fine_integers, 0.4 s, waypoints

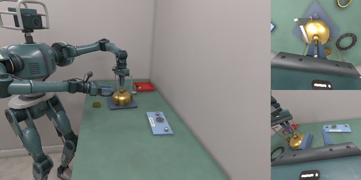R 561 97 202, 58 79 -20, 81 -59 0, 40. L 502 314 150, 0 0 -100, -96 26 0, 10. Base. Camera 1127 -662 590, -43 82 -38, 88 48 4
56099,9735,20234,-18516,-9386,-15041,3977,50231,31364,15040,-19051,24978,2,1046,0,0,0

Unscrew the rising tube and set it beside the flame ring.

56098,9741,20221,-18519,-9384,-15038,3977,50257,31361,15047,-28564,13076,3,0,0,5,2
